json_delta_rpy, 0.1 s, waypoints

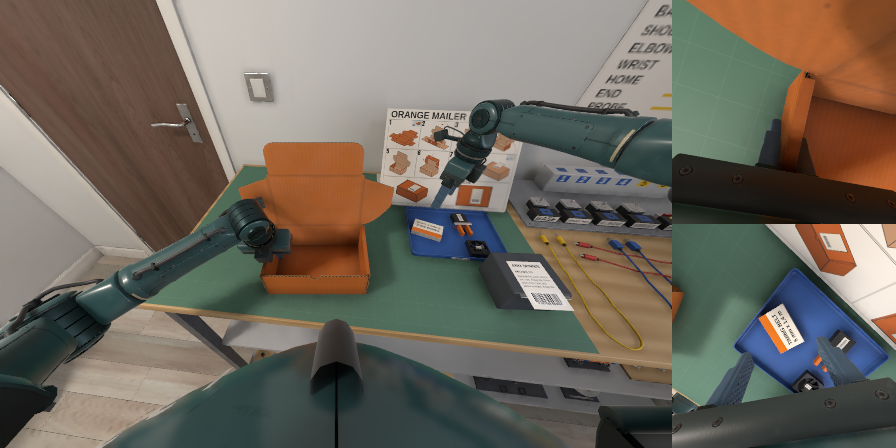R 585 -287 984, 5 10 -99, 73 -68 -3, 77. L 477 161 872, 33 0 -94, 0 -100 0, 9. Base. Head 0 45. Camera 111 0 1355, 71 0 -71, 0 -100 0

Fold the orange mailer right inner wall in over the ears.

{"right": {"position": {"x": 0.0, "y": 20.0, "z": -30.0}, "rotation": {"roll": 1.2, "pitch": -2.7, "yaw": 14.5}}, "left": {"position": {"x": 0.5, "y": 0.0, "z": -1.1}, "rotation": {"roll": 0.1, "pitch": 0.0, "yaw": -0.1}, "grip": 0.00}, "base": {"forward": -0.1, "left": -0.3, "turn_left": 0.0}, "head": {"pan": 0.7, "tilt": -0.6}}
